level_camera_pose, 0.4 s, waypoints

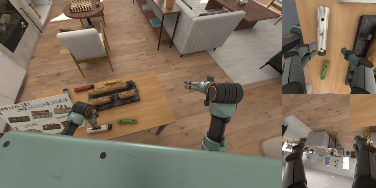R 319 470 335, 19 72 66, -98 16 11, 126, tips 0 -75 146, 12 74 147, -12 74 147. L -309 736 210, -2 100 2, -23 -2 97, 64, tips 0 41 145, 12 -40 147, -12 -40 147. Base. Camera 847, -1 86 51, 100 1 0
R580617334519572566402516511126t500500500i500500500m500500500 L423684302498600502477498597064t500500500i500500500m500500500 B500500500

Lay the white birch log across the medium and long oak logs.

R580618334519572566402516511126 L419685295500600500482500598064
